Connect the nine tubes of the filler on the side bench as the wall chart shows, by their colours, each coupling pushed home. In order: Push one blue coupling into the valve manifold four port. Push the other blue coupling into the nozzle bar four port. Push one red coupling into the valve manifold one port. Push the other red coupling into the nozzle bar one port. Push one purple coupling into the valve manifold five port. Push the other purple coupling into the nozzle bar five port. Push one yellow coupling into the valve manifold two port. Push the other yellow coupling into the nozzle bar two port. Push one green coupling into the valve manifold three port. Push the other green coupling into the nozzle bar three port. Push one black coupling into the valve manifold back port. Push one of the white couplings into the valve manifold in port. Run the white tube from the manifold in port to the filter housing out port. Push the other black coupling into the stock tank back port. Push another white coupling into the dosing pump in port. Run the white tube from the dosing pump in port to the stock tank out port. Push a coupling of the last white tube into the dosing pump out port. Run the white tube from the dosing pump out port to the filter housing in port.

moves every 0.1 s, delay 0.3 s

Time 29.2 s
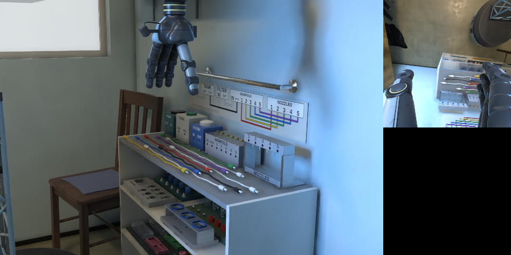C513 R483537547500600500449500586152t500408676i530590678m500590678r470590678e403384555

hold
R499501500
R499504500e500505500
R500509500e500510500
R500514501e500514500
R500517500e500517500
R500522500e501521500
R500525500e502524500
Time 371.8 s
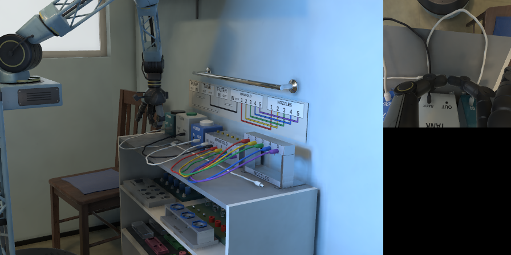C513 R458606735500600501453499588000t500489658i530625657m500510661r470624658e443447663

Rt500511493i500492506m500481487e491492514
Rt500507495i500492506m500487491r500492506e492492514
Rt500503497i500492506m500492495r500492505e492493513
Rt500499499i500492505m500498498r500492505e491493513
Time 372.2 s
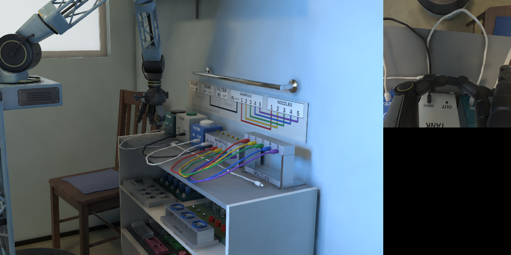C513 R458606735500600501453499588000t500489656i530618663m500506659r470617664e439443669

Rt500497500i500492505m500502500r500492505e491494513
Ri500497501m500502500r500493504e492494512
R493500495501502500500t500498500i500501499m500502500r500496502e491492509
R477501482502507501500t500494501i500508495m500507501r500507496e487486501
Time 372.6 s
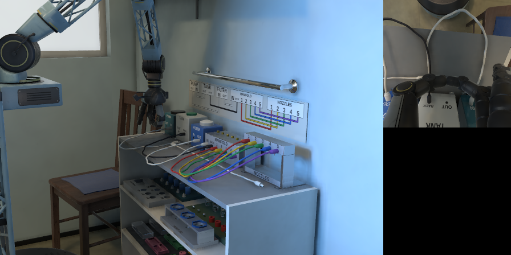C513 R458606735500600501453499588000t500487656i530608670m500507659r470607670e435440675

R463502471503511502500t500490501i500515489m500513501r500516489e483482497
R458504468504512502500t500489501i500515489m500514501r500516489
R460509470504511502500t500493501i500512491m500509501r500513490
R466517475503509502500r500509492
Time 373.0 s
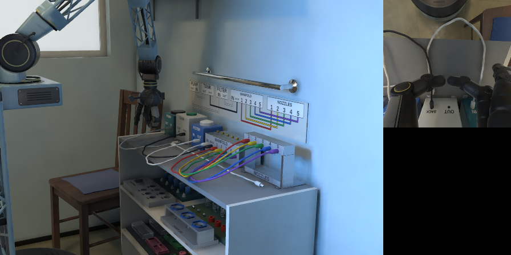C513 R451606730499600503459497591006t500483657i530611668m500512659r470607670e431436678

R471523480503508502500m500501500
R476523484502506501500t500500501
R483518488502504501500t500501500m500499500
R490510493501503500500t500501500r500501500
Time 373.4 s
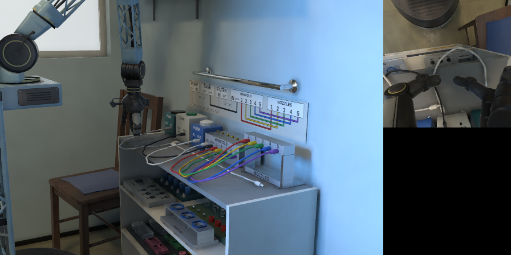C513 R435612719498600510474490596025t500475657i530624658m500523660r470623659e425431681

R497504497500501500500
Rt500501500m500499500
hold
R501500500
